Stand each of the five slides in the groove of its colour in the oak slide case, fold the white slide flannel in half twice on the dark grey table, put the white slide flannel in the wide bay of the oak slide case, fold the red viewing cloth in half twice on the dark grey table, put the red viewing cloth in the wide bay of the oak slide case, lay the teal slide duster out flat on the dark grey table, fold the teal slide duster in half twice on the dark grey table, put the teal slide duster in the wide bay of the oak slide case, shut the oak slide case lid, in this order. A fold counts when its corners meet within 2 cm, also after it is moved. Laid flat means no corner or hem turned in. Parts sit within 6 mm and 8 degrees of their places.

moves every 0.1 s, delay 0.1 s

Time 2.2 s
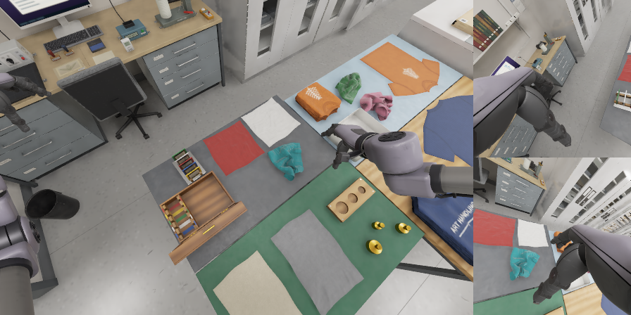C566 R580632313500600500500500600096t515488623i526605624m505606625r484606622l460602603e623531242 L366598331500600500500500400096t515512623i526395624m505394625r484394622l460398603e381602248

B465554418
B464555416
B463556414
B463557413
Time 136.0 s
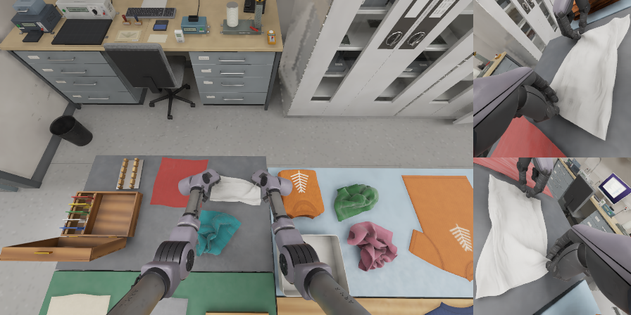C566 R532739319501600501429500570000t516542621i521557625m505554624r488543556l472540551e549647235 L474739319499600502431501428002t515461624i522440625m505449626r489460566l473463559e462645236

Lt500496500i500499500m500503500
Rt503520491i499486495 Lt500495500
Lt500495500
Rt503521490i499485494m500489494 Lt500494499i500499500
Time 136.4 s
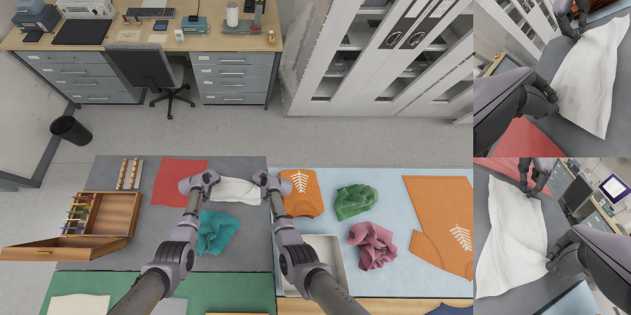C566 R532739319501600501429500570000t516543622i521557625m505554624r488543556l472540551e549647235 L474739319499600502431501428000t515458625i522439625m505452626r489460566l473463559e462645236

Rm500488494 Lt501489496i500505499m500507497r500500499l500500499
Lt502478490i499511497m500512493r500500497l500500498
Lt503472485i499514495m500515490l500500497
Lt502477488i499511496m500513492r500500497
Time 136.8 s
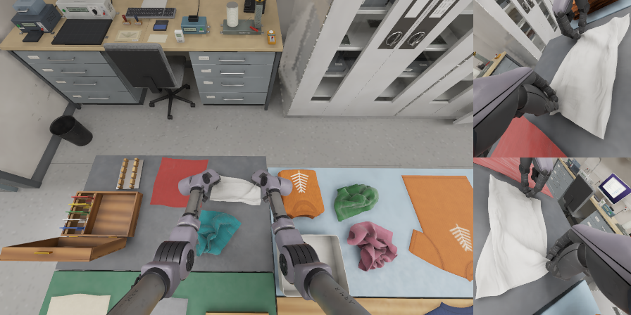C566 R532739319501600501429500570000t516542622i521557625m505554624r488543556l472540551e549647235 L474739319499600502430500428000t516451623i521442624m505454625r489460565l473463558e462645236

Lr500500497l500500498
Lm500506497r500500497l500500498
Lr500500497l500500498
Lr500499497l500499498
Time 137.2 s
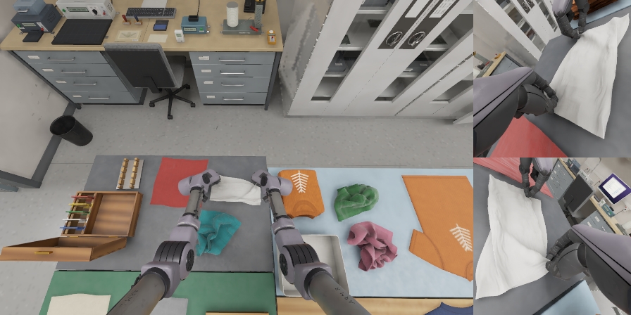C566 R532739319501600501429500570000t516542622i521557625m505554624r488543556l472540551e549647235 L474739319499600502430500428000t516448622i522441624m505461621r489460561l473463555e462645236

Lr500499497l500499498
Ll500499498
Lr500499498l500499498
hold
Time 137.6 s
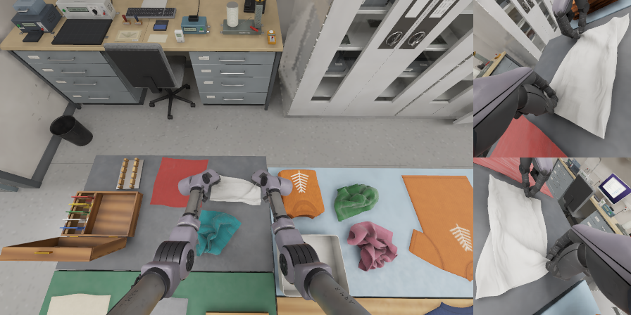C566 R532739319501600501429500570000t516542622i521557625m505554624r488543556l472540551e549647235 L474739319499600502430500428000t516448622i522441624m505461621r488459557l473461552e462645236

Lr500499499l500499499
Ll500499499
Lr500499500
R501500499 L499501498
R501498499 L499499498
R501494499 L499495498
R500491500 L500492499
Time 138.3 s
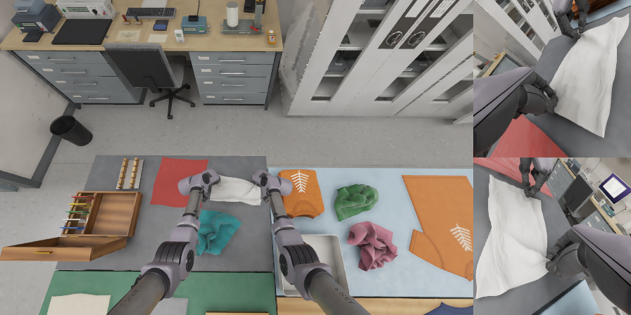C566 R532739319501600501429500570000t516542622i521557625m505554624r488543556l472540551e549647235 L474739319499600502430500428000t516448622i522440625m505461621r488457556l472460551e462645236

R499489500 L500489500
R500488501 L499488500
R500487500 L500487500
R500487500 L500488500t502485492i499511496m500500498r500499499l500499499
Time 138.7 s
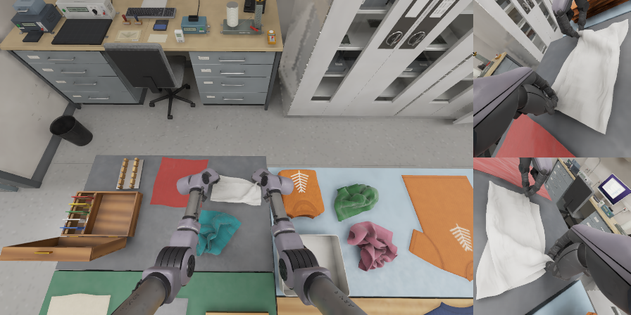C566 R532735319501600501429500570000t516542622i521557625m505553624r488543556l472540551e549648232 L474735318498600502430500428000t516448622i522440625m505461621r488457556l472460551e463647232

R500492501 L500492500t501493496i499506498m500496500r500499498l500499498
R500498500 Lt500502500i500501500m500493503r500499498
Lt499506501i500500501m500492504r500501500l500500501
Lm500493504r500501502l500501503
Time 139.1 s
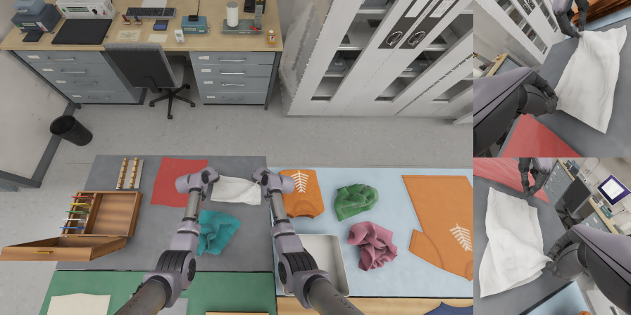C566 R532731319501600501429500570000t516542622i521557625m505553624r488543556l472540551e548649230 L474731318498600501430500428000t516448621i522439625m505458621r488456554l472459549e463647230

R500500500 L500501499500499500500t498505501i500501500r500502503l500501503
L500501498499495498500t498511502i500498499m500488504r500502504l500502504
L501502497499492497500t497523503i501491500m500478505r500501505l501502505
L501503497499490497500t498529503i501487500m500475504r500501505l501502506
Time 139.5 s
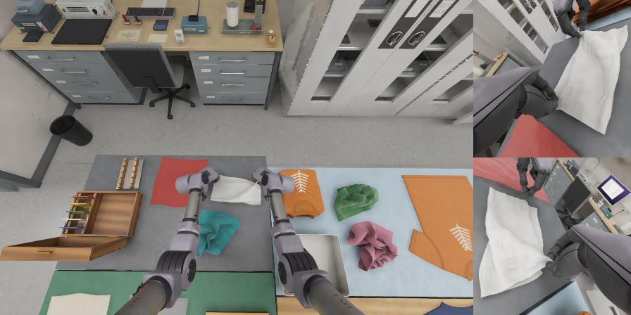C566 R532731319501600501429500570000t516542622i521557625m505553624r488543556l472540551e548649230 L474731318499600501433500426000t517451621i522438626m505454623r488458557l472461553e464648230

L501503497498489497500t499522501m500480501r500501506l500501505
L501503497498489497500r500501505
L501502497499489497500i500499500m500496499
L501503497499490497500t500501500
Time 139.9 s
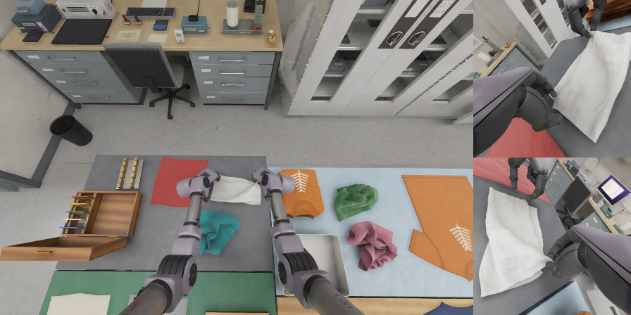C566 R532731319501600501429500570000t516542622i521557625m505553624r488543556l472540551e548649230 L474732317504600499445501416038t515480624i523426626m505427626r489460565l473463559e465648227

L501503496498490496500
L501502497498490497500t500499501
L501502497499490497500
L501503496499489497500t500499500
